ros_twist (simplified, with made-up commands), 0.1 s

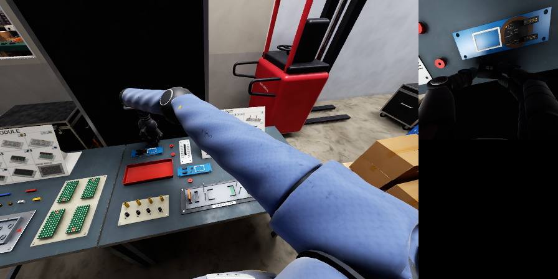R 964 205 54, 0 -1 -100, 29 96 0, 41, tips 0 -32 177, 15 28 178, -15 33 178. Base. Head -12 43. Camera 141 -17 776, 71 -15 -69, -20 -98 0

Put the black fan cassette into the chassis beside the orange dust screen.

twist: {linear: {x: -0.030, y: -0.011, z: 0.080}, angular: {x: 0.00, y: 0.01, z: 0.10}}
gripper: {position: 0.026}
thumb: {thumb_x: 0.000, thumb_y: 0.000, thumb_z: 0.000}
index: {index_x: 0.000, index_y: 0.000, index_z: 0.000}
middle: {middle_x: 0.000, middle_y: 0.000, middle_z: 0.000}
cmd_vel: {linear: {x: 0.000, y: 0.000}, angular: {z: 0.00}}
head: {pan: 0.00, tilt: 0.00}
